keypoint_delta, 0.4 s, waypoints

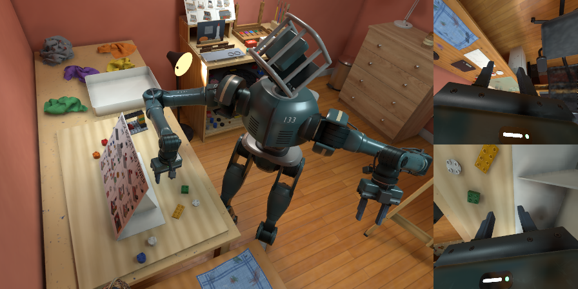R -145 905 697, -14 99 1, -84 -11 -52, 49. L 542 754 458, -11 88 -46, 97 0 -23, 50. Base. Camera 1037, 5 71 71, 100 -7 0

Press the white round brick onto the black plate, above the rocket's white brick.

R521537363446489541492495495 L500500500 B500500500
